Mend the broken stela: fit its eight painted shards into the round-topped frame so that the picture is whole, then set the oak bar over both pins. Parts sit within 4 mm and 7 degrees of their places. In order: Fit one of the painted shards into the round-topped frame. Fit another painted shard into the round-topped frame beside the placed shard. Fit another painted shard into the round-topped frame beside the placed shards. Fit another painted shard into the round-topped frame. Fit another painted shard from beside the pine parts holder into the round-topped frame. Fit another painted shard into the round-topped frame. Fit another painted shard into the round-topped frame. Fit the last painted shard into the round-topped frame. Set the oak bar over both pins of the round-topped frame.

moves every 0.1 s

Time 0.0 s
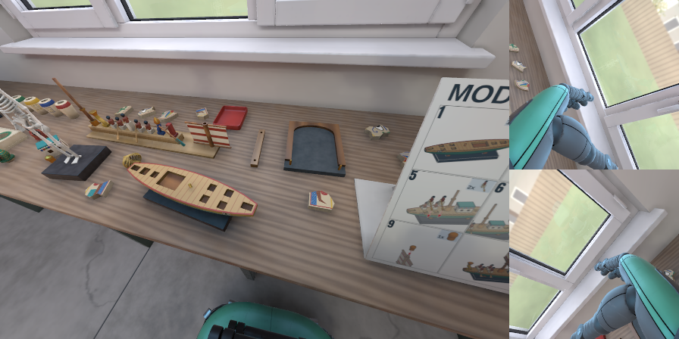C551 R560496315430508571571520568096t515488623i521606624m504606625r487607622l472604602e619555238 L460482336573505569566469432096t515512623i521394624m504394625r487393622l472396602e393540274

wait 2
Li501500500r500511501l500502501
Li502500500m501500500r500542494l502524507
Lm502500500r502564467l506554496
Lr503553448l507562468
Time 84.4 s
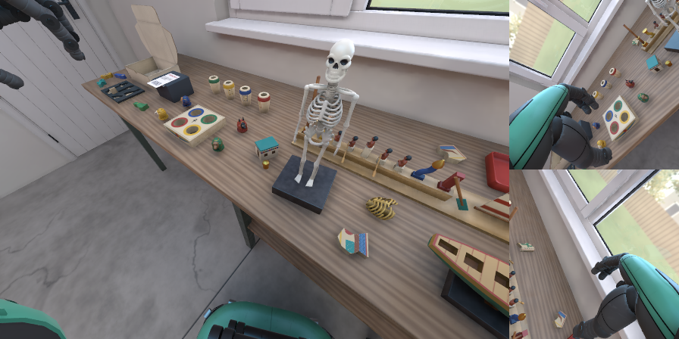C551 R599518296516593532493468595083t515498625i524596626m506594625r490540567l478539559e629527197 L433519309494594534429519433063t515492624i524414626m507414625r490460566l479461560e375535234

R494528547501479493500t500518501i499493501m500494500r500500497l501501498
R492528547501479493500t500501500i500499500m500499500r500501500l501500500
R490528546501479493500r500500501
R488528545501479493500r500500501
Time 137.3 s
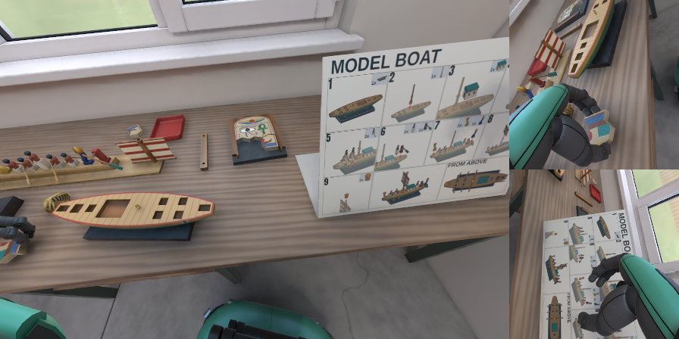C551 R599533280517594529413500550049t515515624i524578625m506579625r490541566l478539559e621512177 L372587270500600500423500436048t516486624i524424625m507421626r490459557l479460552e390555187

L506459502504509507500r500499499l500499499
L515458506507514512500
L526464509509517516500
L536472514510519517500
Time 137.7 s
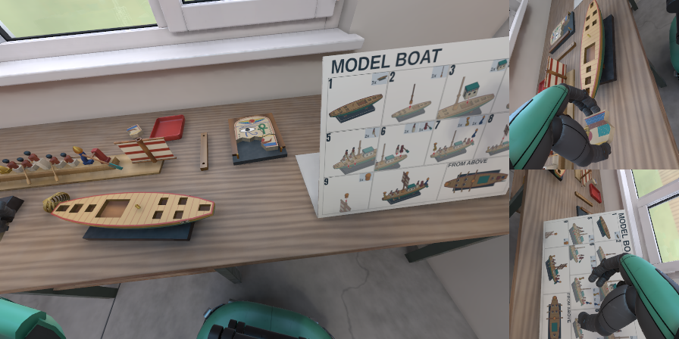C551 R599533280517594529413500550049t515515624i524578625m506579625r490541566l478539559e621512177 L379568274481597514412489454048t516486624i524424625m507421626r490458556l478459551e388553188

L542480519508520514500e493500511
L546487522504522508500e487498521
L548492524501523503500
L548495525500522500500
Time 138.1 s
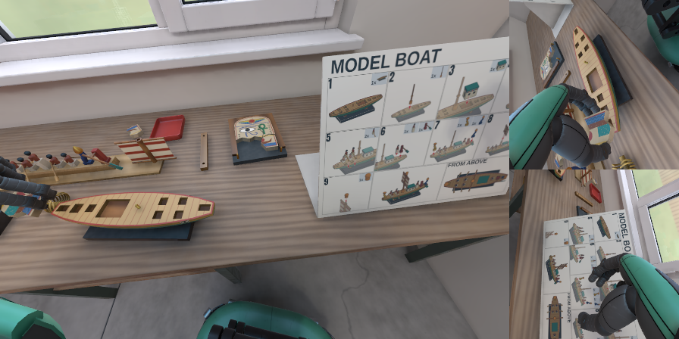C551 R599533280517594529413500550049t515515624i524578625m506579625r490541566l478539559e621512177 L396563283476594525404481480048t516486624i524424625m507421626r490458556l478459551e383551197

L547496525500522500500
L546496525500522500500e485486543
L546497525500522500500
L546496526500521499500
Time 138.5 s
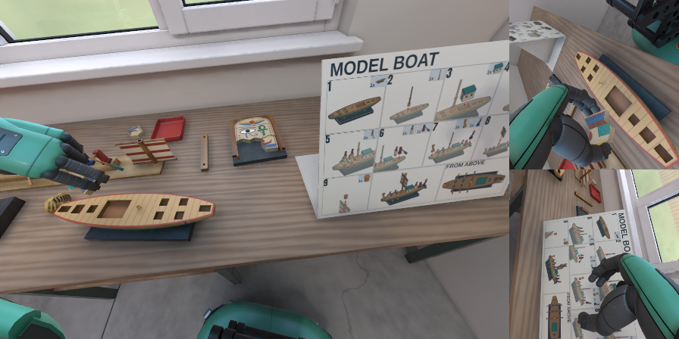C551 R599534280517594529413500550049t515515624i524578625m506579625r490541566l478539559e621513177 L420562296486594532403480516048t516486624i524424625m507421626r490458556l478459551e376545215

L546497527499521500500
L546496529500522500500
L546496529500522500500
L546496528500522501500
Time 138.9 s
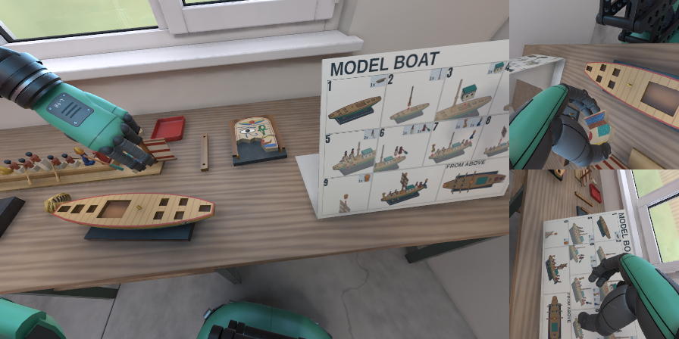C551 R599534280517594529413500550049t515515624i524578625m506579625r490541566l478539559e621512177 L440561308496594533414480547048t516486624i524424625m507421626r490458556l478459551e376534239

L547496527501522502500
L548496527502522502500
L548496526502522502500
L548496526502522502500
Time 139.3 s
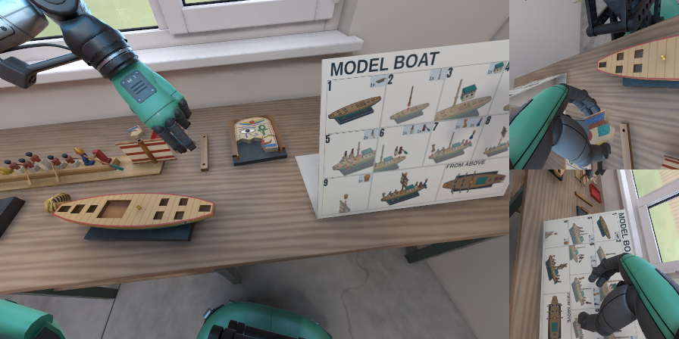C551 R599534280517594529413500550049t515515624i524578625m506579625r490541566l478539559e621512177 L461559320504594535435476572048t516486624i524424625m507421626r490458556l478459551e386524264

L548496526503522502500e539481547
L549497525502521503500
L549499525500518504500
L548506525492511504500
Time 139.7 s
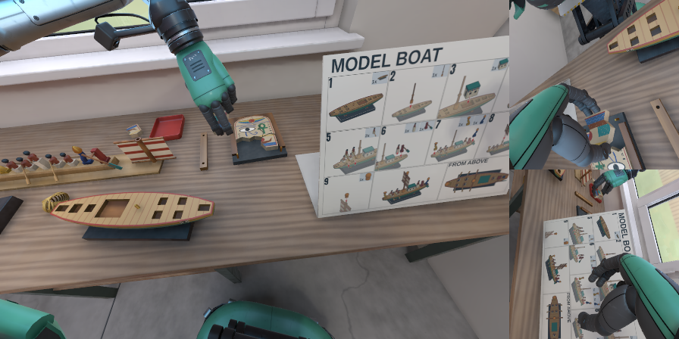C551 R599533280517594530413500550049t515515624i524578625m506579625r490541566l478539559e620512177 L482558331510594532459475588048t516486624i524424625m507421626r490458556l478459551e405516283

L545516525483504505500
L538530522480501506500e571511531
L528541517481500507500
L514538509487499505500
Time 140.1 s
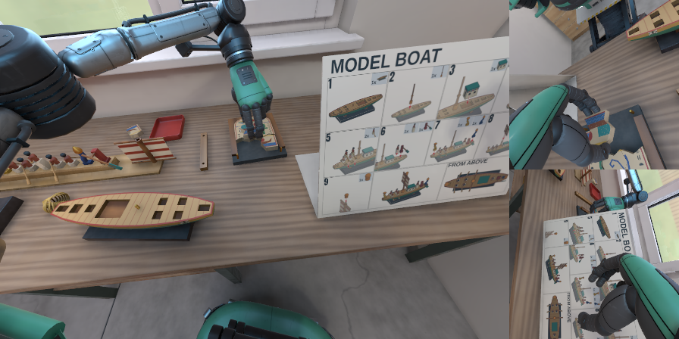C551 R599533280517594529413500550049t515515624i524578625m506579625r490541566l478539559e620512177 L496572338501600504462497592048t516486624i524424625m507421626r490458556l478459551e435521297

L504530502494499502500
L499516500
hold
hold
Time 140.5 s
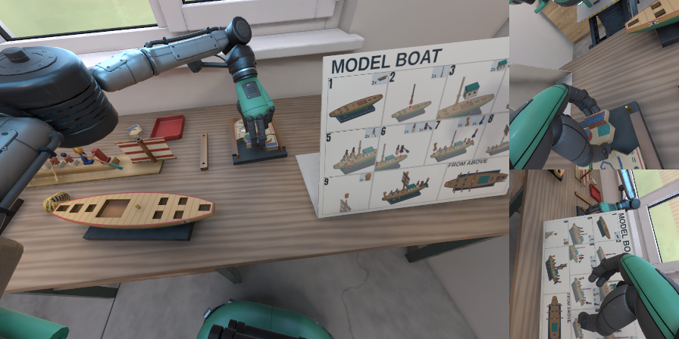C551 R599533280517594529413500550049t515515624i524578625m506579625r490541566l478539559e621512177 L497578338501600501461499592048t516486624i524424625m507421626r490458556l478459551e440526298

hold
L500501500
L500503501
L501504501
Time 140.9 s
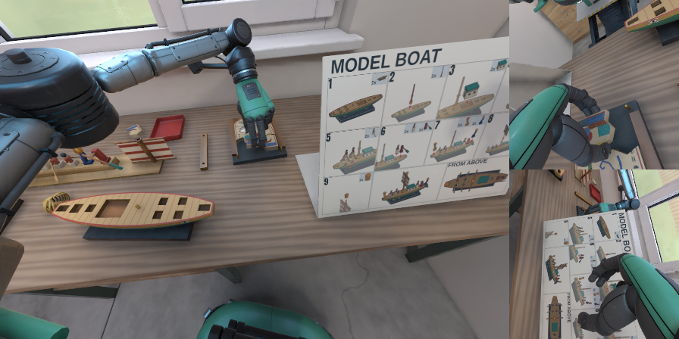C551 R599533280517594529413500550049t515515624i524578625m506579625r490541566l478539559e621512177 L497579339500600501461499592048t516486624i524424625m507421626r490458556l478459551e440527298

L501504501500499499500
L501504500
L500504500
L500504500
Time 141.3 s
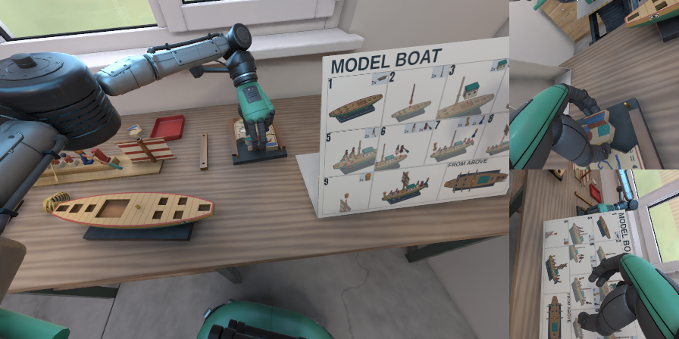C551 R599533280517594529413500550049t515515624i524578625m506579625r490541566l478539559e621512177 L497581339501600501461499592048t516486624i524424625m507421626r490458556l478459551e440528298

L500505500
L501503501
L502501502499500500500
L503500503
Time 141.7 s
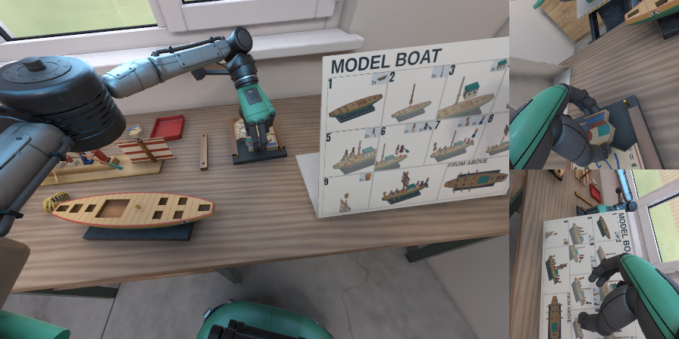C551 R599533280517594529413500550049t515515624i524578625m506579625r490541566l478539559e621512177 L498583339501600500461500592048t516486624i524424625m507421626r490458556l478459551e441529299

L504500504
L503499505
L503499504
L502500502503500501500
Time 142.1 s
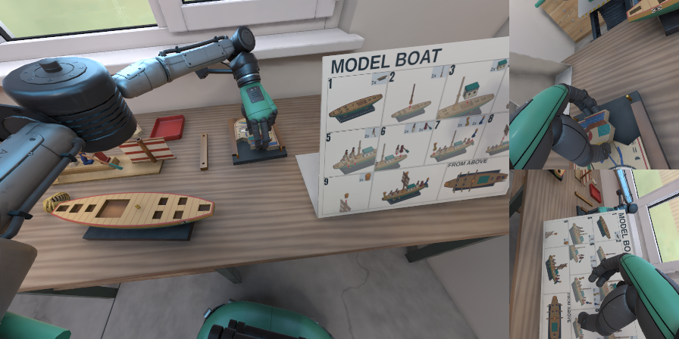C551 R599533280517594529413500550049t515515624i524578625m506579625r490541566l478539559e621512177 L499583341501600500461500592048t516486624i524424625m507421626r490458556l478459551e445529299

L502501499507500503500e493490499
L501501497510500504500
L500501496511500504500
L500502497508500503500
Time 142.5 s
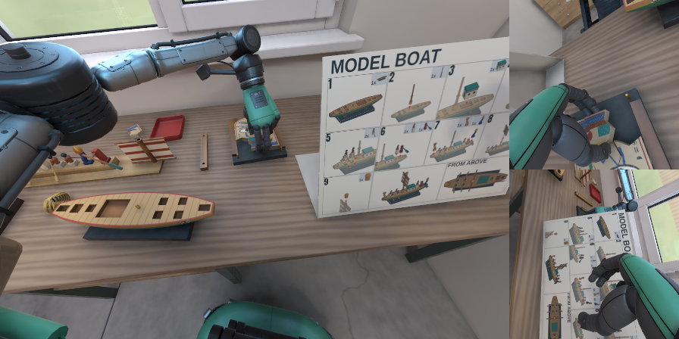C551 R599533280517594529413500550049t515515624i524578625m506579625r490541566l478539559e621512177 L499584341496599513461487591048t516486624i524424625m507421626r490458556l478459551e440525298

L500502498504500502500
L500502500
L500502500
L500503500
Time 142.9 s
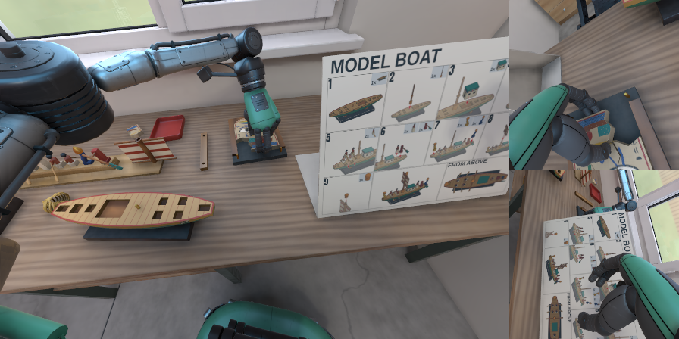C551 R599533280517594529413500550049t515515624i524578625m506579625r490541566l478539559e621512177 L499585341494598516461483591048t516486624i524425625m507421625r490458556l478459551e439525298

L500502500
L500499500
hold
hold
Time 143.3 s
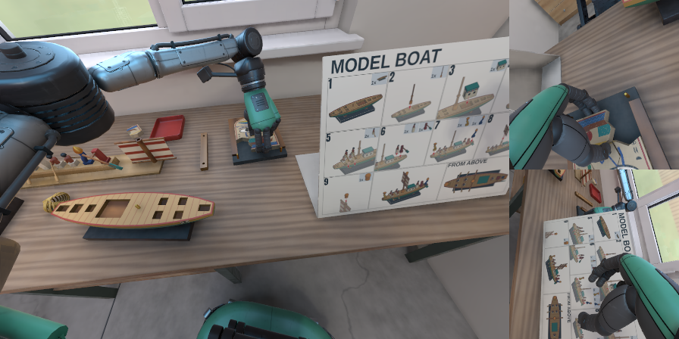C551 R599533280517594529413500550049t515515624i524578625m506579625r490541566l478539559e621512177 L499585341494598516461483591048t516486624i524425625m507421625r490458556l478459551e439525298

hold
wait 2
Li500502500m499508498r499499499
L500499499t500495500i500501500m500504500
L500498499t500501500i500499500m501500500r500501500
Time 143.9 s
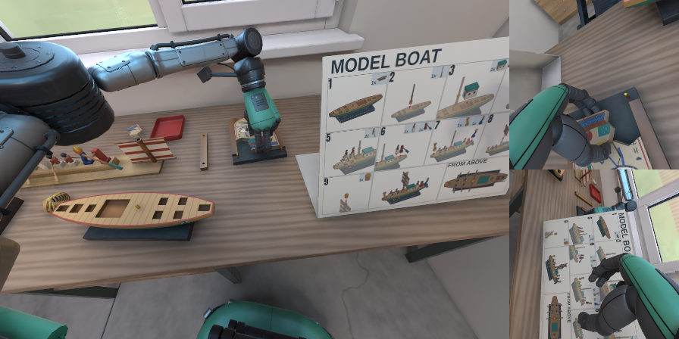C551 R599533280517594529413500550049t515515624i524578625m506579625r490541566l478539559e621512177 L499585341494598516461483591049t516486624i524424625m506421625r490457556l478459551e439525298

L500497500t500501500m500499500r501501500
Lt500502500i500498500m500498500
Lt500502500i500497500m500498500
Lt500504500i500496500m500496500
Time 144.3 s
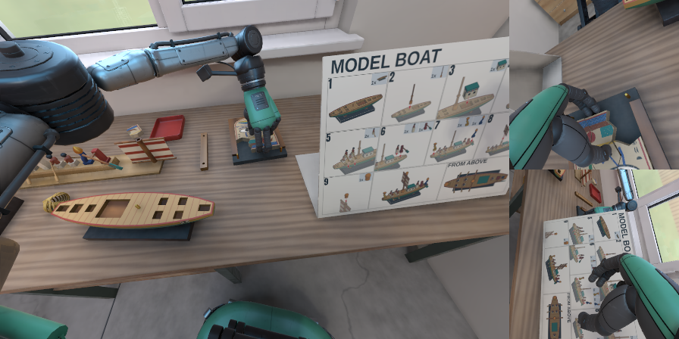C551 R599533280517594529413500550049t515515624i524578625m506579625r490541566l478539559e621512177 L499584341494598516461483591054t516489625i524422625m507419626r491458556l478459551e439525298

Lt500503500i500494500r500501502l500500503
Li500495500r499501506l500501503
L500499500t499501500i500496500r499501505l501502506
L500494500t499506500i500492500m499494500l500501504
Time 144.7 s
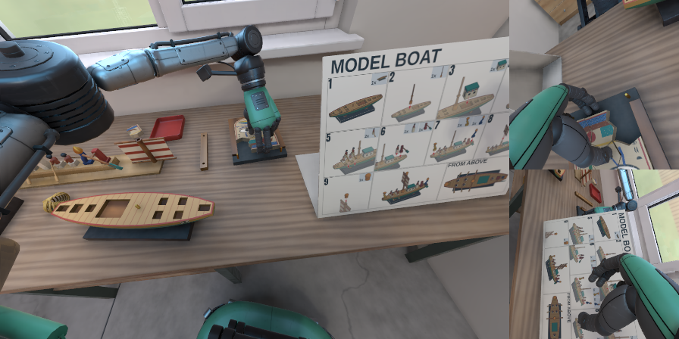C551 R599533280517594529413500550049t515515624i524578625m506579625r490541566l478539559e621512177 L499584341494598516461483591061t516491625i524416625m507416626r490459561l479460555e439525298

L499488499t499509500i500490500m499491500r500500505l500500503
L497479500l500500502
L494473501501497499500t500504500r500501503
L484471503505489495500r500500502
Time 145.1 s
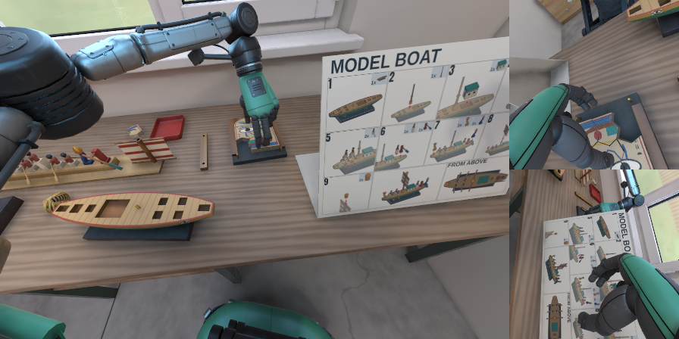C551 R599533280517594529413500550049t515515624i524578625m506579625r490541566l478539559e620512177 L498576341494598517460482590078t515500625i524407625m506407626r490460565l478460558e437522298

L475473504508482490500r500500501l501500501e448488485
L469475504510478485500e438490478
L469478504510478484500
L468478505508476485500l500500501
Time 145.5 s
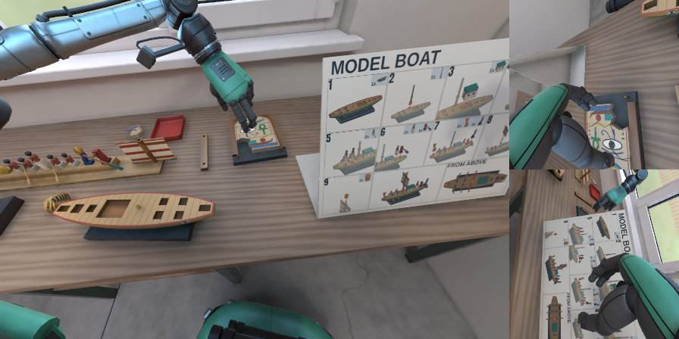C551 R599534280517594530413500550049t515515624i524578625m506579625r490541566l478539559e621512177 L485564344507594532428482567078t515500625i524407625m506407626r490460566l479460559e413518289

L467478506505475486500
L465477506502473489500
L463477505499472491500
L462478503498472492500
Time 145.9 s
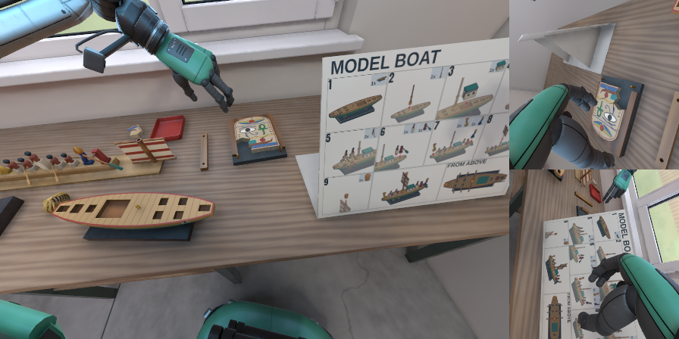C551 R599534280517594529413500550049t515515624i524578625m506579625r490541566l478539559e621512177 L470554346507592538405494532078t515500625i524407625m506407626r490460566l479461560e396520276

L461479501498472492500e472502470
L461481497499472492500e475504466
L461483493499472493500e475509464
L460486488498471493500e478513463
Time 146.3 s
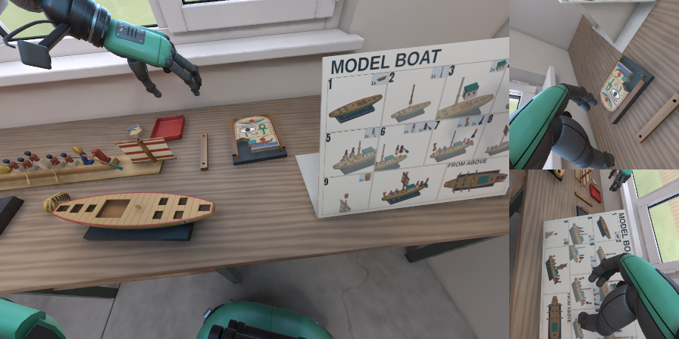C551 R599533280517594529413500550049t515515624i524578625m506579625r490541566l478539559e621512177 L452546344502593538401506490078t515500625i524407625m506407626r490460566l479461560e384523262

L461488484498471492500e479515461
L461492482499471492500
L461495481499471493500
L460500486500472494500
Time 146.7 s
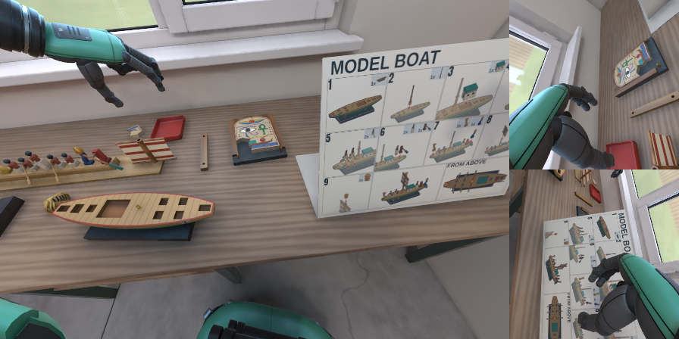C551 R599534280517594529413500550049t515515624i524578625m506579625r490541566l478539559e621512177 L435544337496593536416516449078t515500625i524407625m506407626r490460566l479461560e377531244

L459504494501472494500
L460509505501471493500e498516476
L462512514502471492500
L466515522503472492500
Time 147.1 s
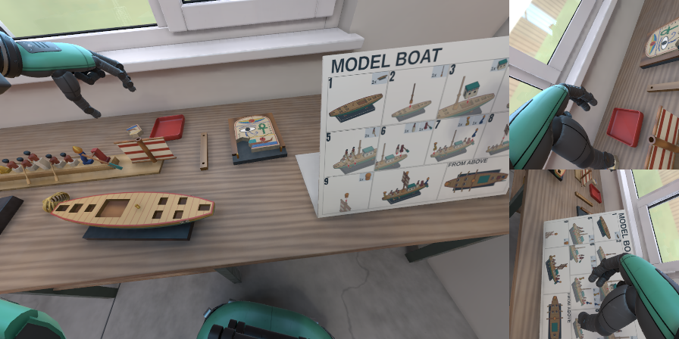C551 R599533280517594530413500550049t515515624i524578625m506579625r490541566l478539559e621512177 L418547339491593536447526419078t515500625i524407625m506407626r490460566l479461560e375537233

L469516526504472492500
L472517529505472492500
L475517531505472491500
L477518532502472490500
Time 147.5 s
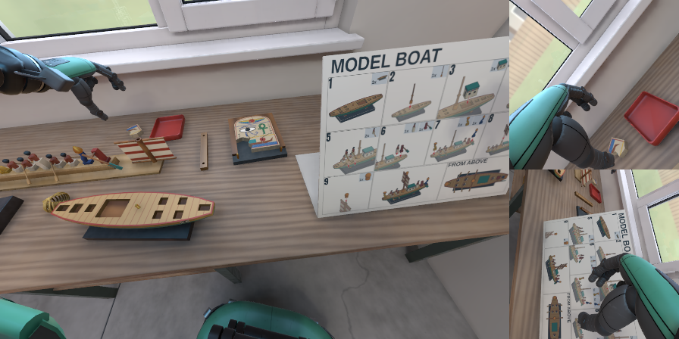C551 R599533280517594530413500550049t515515624i524578625m506579625r490541566l478539559e621512177 L406555352489592537488536407078t515500625i524407625m506407626r490460566l479461560e375536234

L477519532498473490500
L479520530493474489500
L481521528490475489500
L483523527487475490500
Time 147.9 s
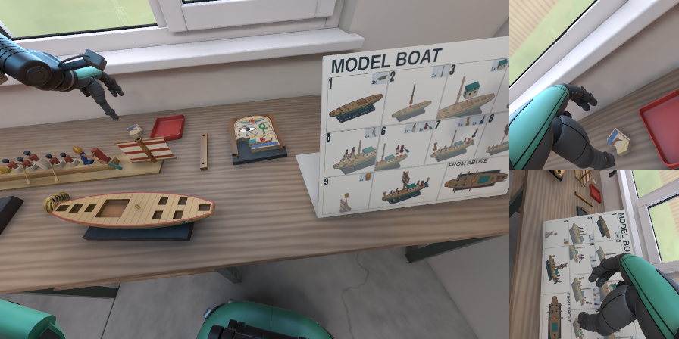C551 R599533280517594530413500550049t515515624i524578625m506579625r490541566l478539559e621512177 L396564364492597522529524407078t515500625i524407625m506407626r490460566l479461560e378531247

L484525525486475491500e517484543
L487529521486475492500e522485543
L490530517488476494500
L495531510492482496500
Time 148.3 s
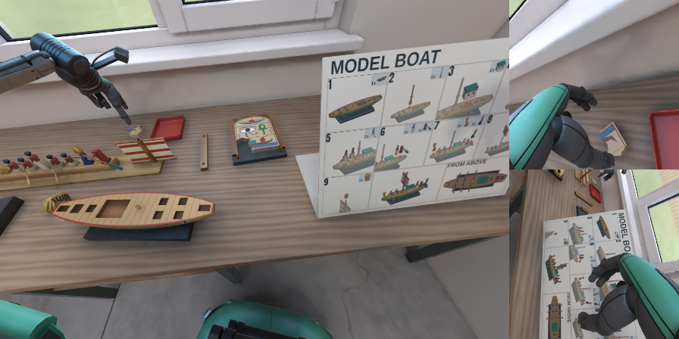C551 R599534280517594529413500550049t515515624i524578625m506579625r490541566l478539559e621512177 L391577371500600502561502421078t515500625i524407625m506407626r490460566l479461560e386526265

L498527505496490498500
L499516501498496500500
hold
hold
hold
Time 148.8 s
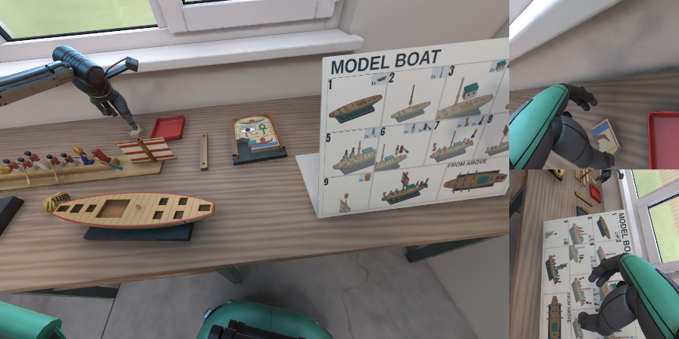C551 R599534280517594529413500550049t515515624i524578625m506579625r490541566l478539559e621512177 L391583372500600500566500425078t515500625i524407625m506407626r490460566l479461560e389527269

L502504494500499500500
L503509488
L502512490500499500500
L501513497
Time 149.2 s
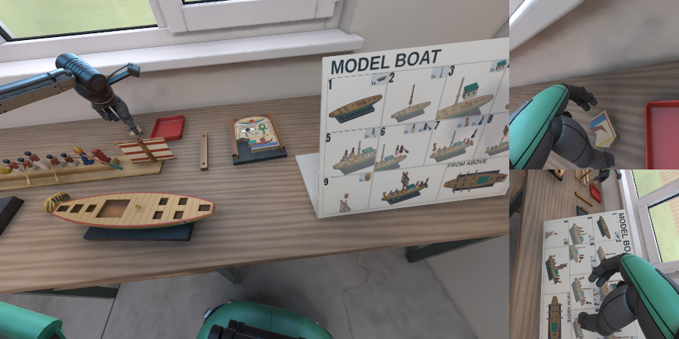C551 R599534280517594529413500550049t515515624i524578625m506579625r490541566l478539559e621512177 L392586368500600500567500426078t515500625i524407625m506407626r490460566l479461560e387528267

L500511500
L500508500
L500504500
hold
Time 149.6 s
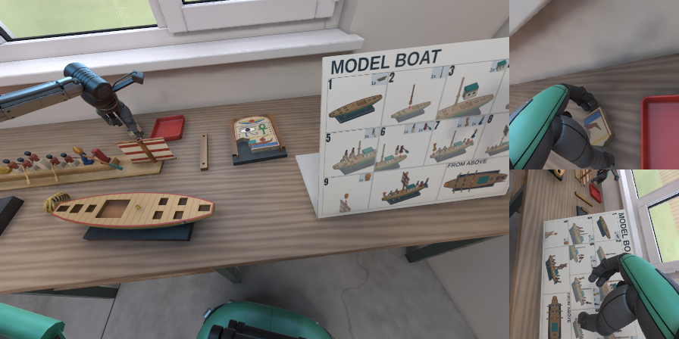C551 R599534280517594529413500550049t515515624i524578625m506579625r490541566l478539559e621512177 L391590368500600500567500426078t515500625i524407625m506407626r490460566l479461560e387529267

hold
Lt500499500i500503500m500502500
Lt500493500i500509500m500508500
Lt500489500i500512500m500512500
Lt500490500i500512500m500512500
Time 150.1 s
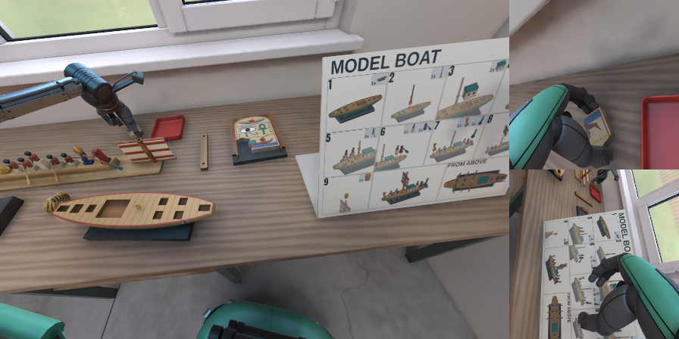C551 R599534280517594529413500550049t515515624i524578625m506579625r490541566l478539559e621512177 L392590368500600500567500426065t515494625i524414625m506414626r490460566l479461560e387529267

Lt500490500i500512500m500512500
Lt500491500i500505500m500506500
Lt500499500i499500500m500501499
Lt501494500i499500500m500501499r500500498l500500499
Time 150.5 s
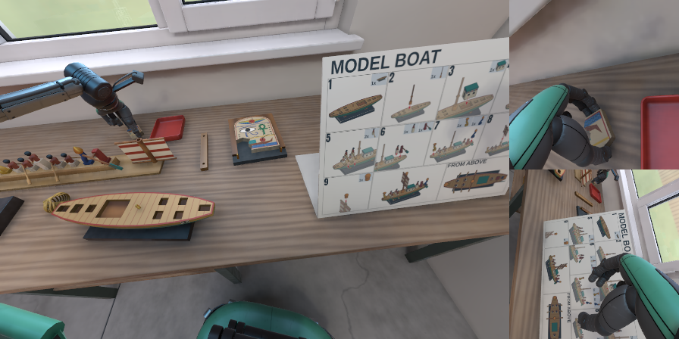C551 R599534280517594529413500550049t515515624i524578625m506579625r490541566l478539559e621512177 L392590368500600500567500426055t515490625i524420626m506420626r490460566l479461560e387529267

Lt501490499i499504499m500504498r500500497l500500497
L500499500t501489499l501500497
Lt501488499i500507500m500507499r500500497
Li500507500m500507499r500500497l501499498
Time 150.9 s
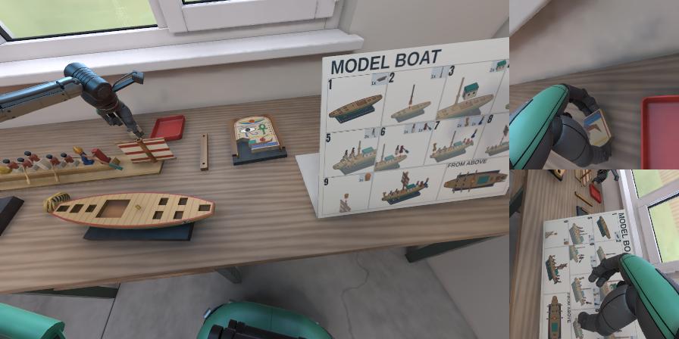C551 R599534280517594529413500550049t515515624i524578625m506579625r490541566l478539559e621512177 L392590368500600500567500426053t515489625i524421625m506420625r490460563l479460557e387529267

Lt500488499l500500498
Lr500500497l500500498
Lr500500497l500500498
hold
Lr500499497l500499498
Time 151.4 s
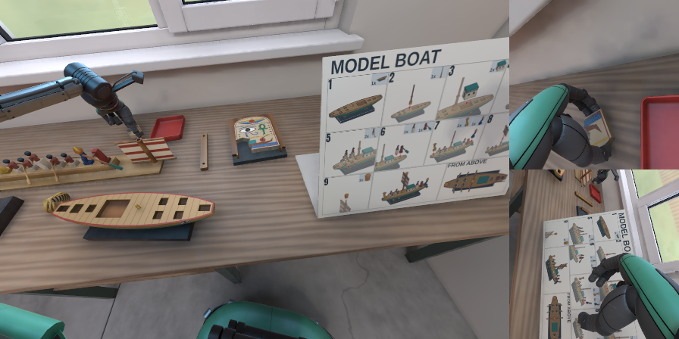C551 R599534280517594529413500550049t515515624i524578625m506579625r490541566l478539559e621512177 L392590368500600500567500426053t515489625i524421626m506421625r490460559l479460553e387529267

L500498499
L500494499
L501487500501501500500t501488499r499499499l500499498
L504476499502506500500
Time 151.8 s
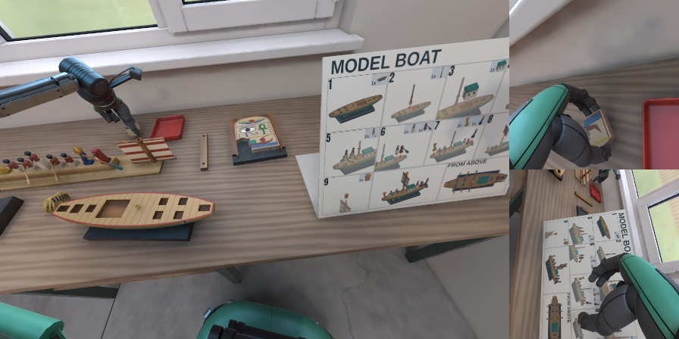C551 R599534280517594529413500550049t515515624i524578625m506579625r490541566l478539559e621512177 L392586368500600501566500425053t515489625i524421626m506421625r490459557l478459551e387529267

L508469498504513501500
L515471498507520503500r500498499
L522479497509525504500
L526486497511527505500
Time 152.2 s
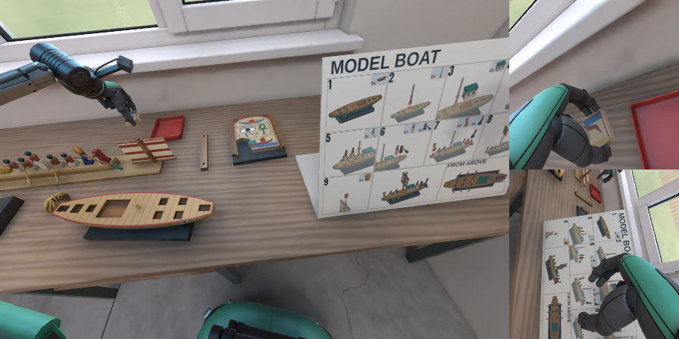C551 R599534280517594529413500550049t515515624i524578625m506579625r490541566l478539559e621512177 L399575368497599512539512409053t515489625i524421626m506421625r490457556l478458551e383529260

L527489497512528507500
L528492497512527508500
L529494497512526509500
L530496496511526510500
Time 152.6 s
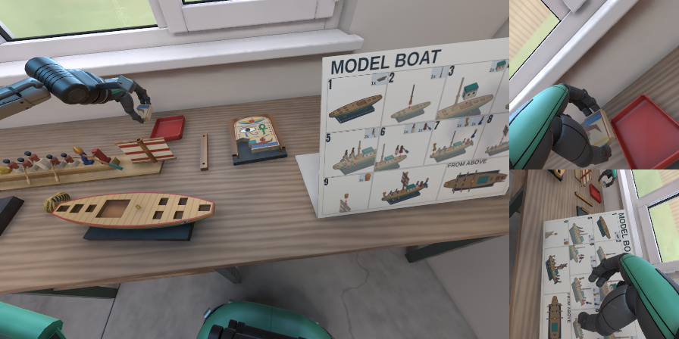C551 R599534280517594529413500550049t515515624i524578625m506579625r490541566l478539559e621512177 L412572368493595531498531405053t515489625i524421626m506421625r490457556l478458551e379531252

L530497496510526511500
L530497495508527511500
L530497494506527511500
L531496494502528511500
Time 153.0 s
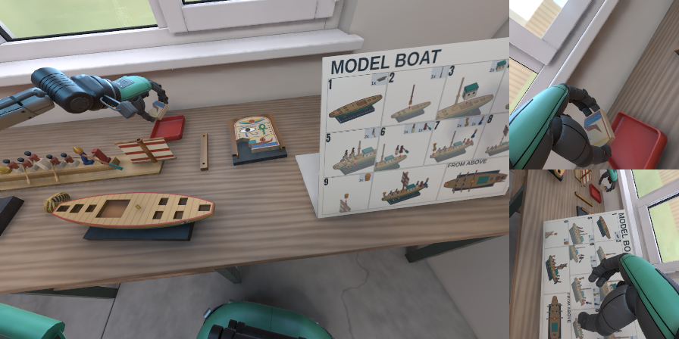C551 R599534280517594529413500550049t515515624i524578625m506579625r490541566l478539559e621512177 L425570366493589544456537418053t515489625i524421626m506421625r490457556l478458551e378532250

L532496493499528511500
L532496492498528511500e504493512
L531497491498529511500e505491515
L531497490499529511500
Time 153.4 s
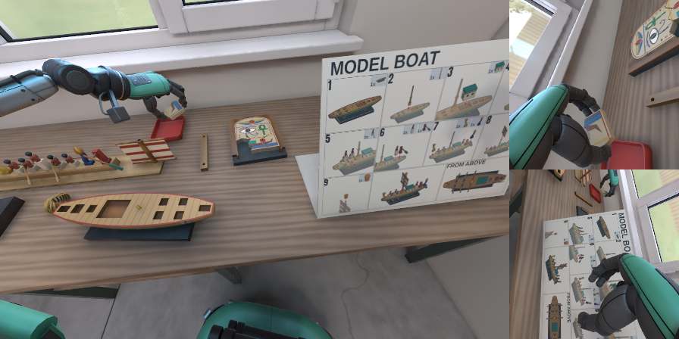C551 R599534280517594529413500550049t515515624i524578625m506579625r490541566l478539559e621512177 L439569363497590544421525444053t515489625i524421626m506421625r490457556l478458551e380530255

L531498489499529511500
L531497488499529511500
L531497488499529510500
L531498487499529510500
